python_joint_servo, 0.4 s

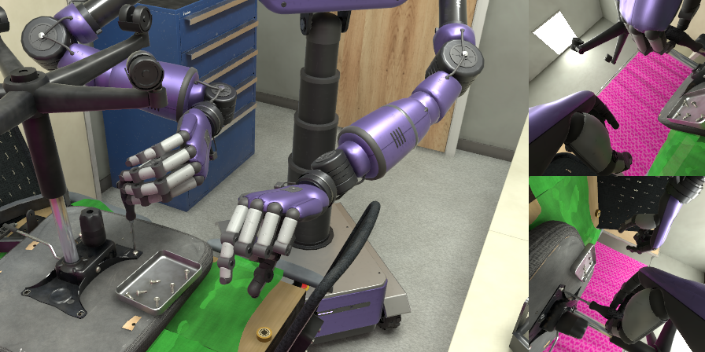R joints 10 65 -55 134 -39 -101 22, 537 -652 914, 21 -95 -22, 98 20 5, 26, tips 26 55 218, 37 107 219, 7 108 219, -21 102 213, -48 106 191. L joints 59 -15 -92 49 119 19 -69, 812 -474 846, 55 -51 -66, -27 64 -72, 45, tips 27 -33 218, 27 -132 220, 11 -76 130, -17 -70 116, -37 -68 104. Torso joints 507. Camera 1647 -705 1605, -81 26 -52, 29 96 2
right.servo_j([0.182, 1.129, -0.952, 2.333, -0.688, -1.766, 0.392])
right.gripper.move(0.026)
right.move_thumb(0.026, 0.055, 0.218)
right.move_index(0.037, 0.107, 0.219)
right.move_middle(0.007, 0.108, 0.219)
right.move_ring(-0.021, 0.102, 0.213)
right.move_little(-0.048, 0.106, 0.191)
left.servo_j([1.028, -0.266, -1.612, 0.852, 2.085, 0.330, -1.197])
left.gripper.move(0.045)
left.move_thumb(0.027, -0.033, 0.218)
left.move_index(0.027, -0.132, 0.220)
left.move_middle(0.011, -0.076, 0.130)
left.move_ring(-0.017, -0.070, 0.116)
left.move_little(-0.037, -0.068, 0.104)
torso.move(0.507)

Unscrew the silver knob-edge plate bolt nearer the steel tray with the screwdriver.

right.servo_j([0.186, 1.106, -0.951, 2.318, -0.700, -1.784, 0.384])
right.gripper.move(0.011)
right.move_thumb(0.027, 0.083, 0.209)
right.move_index(0.035, 0.088, 0.213)
right.move_middle(0.008, 0.099, 0.215)
left.servo_j([1.027, -0.267, -1.611, 0.850, 2.079, 0.329, -1.192])
left.move_index(0.026, -0.131, 0.220)
left.move_middle(0.011, -0.076, 0.129)
left.move_ring(-0.018, -0.071, 0.115)
